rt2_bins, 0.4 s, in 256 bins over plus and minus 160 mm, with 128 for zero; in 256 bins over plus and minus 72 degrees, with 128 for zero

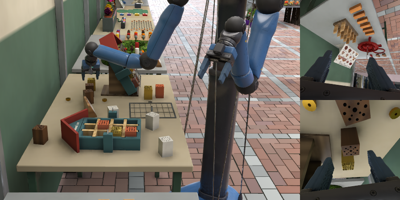R 103 -738 134, -35 -34 -87, 70 -71 -1, 71. L 555 132 406, 69 -12 -71, 17 99 0, 72. Base. Camera 1761 509 797, -83 -43 -36, -46 89 2

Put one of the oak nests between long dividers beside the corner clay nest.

0 117 118 108 127 128 119 63 128 128 128 128 128 128 59 128 128 128
